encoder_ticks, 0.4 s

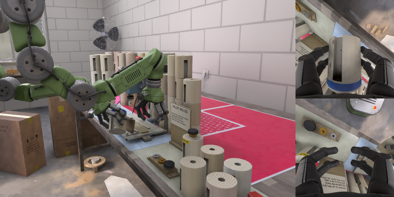R joints 17 5 31 81 84 -165 -40, 493 -294 164, 0 13 -99, -20 97 13, 28, tips 18 -22 131, 18 22 131, -18 22 131, -18 -22 131. L joints -34 -29 50 76 20 -66 -24, 477 -74 108, 52 -38 -77, -10 86 -49, 73, tips 19 44 146, 18 -45 146, -18 -45 146, -18 44 146. Torso joints 733. Base. Camera -152 -965 466, 67 71 -22, 72 -69 -2
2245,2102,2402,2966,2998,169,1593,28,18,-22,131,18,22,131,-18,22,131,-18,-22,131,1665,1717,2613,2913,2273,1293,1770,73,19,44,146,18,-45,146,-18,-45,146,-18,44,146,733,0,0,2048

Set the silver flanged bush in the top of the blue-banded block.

2272,2199,2131,3117,2827,289,1085,27,18,-22,131,18,22,131,-18,22,131,-18,-22,131,1561,1778,2548,2877,2096,1418,1717,58,18,14,140,18,0,133,-18,-1,134,-18,-1,133,734,0,0,2048
